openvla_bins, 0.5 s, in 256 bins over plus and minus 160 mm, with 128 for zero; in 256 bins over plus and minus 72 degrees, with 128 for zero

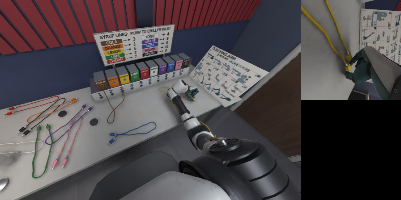R 332 -14 782, 56 73 40, 46 -67 58, 10, tips 15 29 125, 15 64 125, 7 44 74, -10 40 66, -21 39 59. Base. Head -25 48. Camera 600, 1 -64 -76

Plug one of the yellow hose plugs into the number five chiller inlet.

128 122 121 128 128 128 42 128 125 128 128 133 128 128 128 128 128 128 128 128 128 128 128 128 128 128 128
